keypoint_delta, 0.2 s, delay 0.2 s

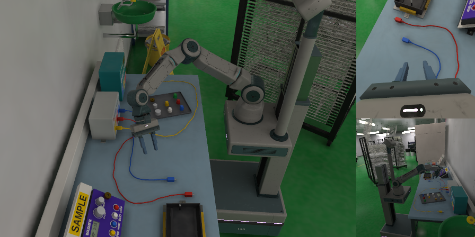R -89 954 962, 24 86 -44, -88 0 -47, 39. Base. Camera 1052, 2 63 78, 100 -3 0

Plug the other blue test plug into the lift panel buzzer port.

R514518414527501591582501530 B500500500
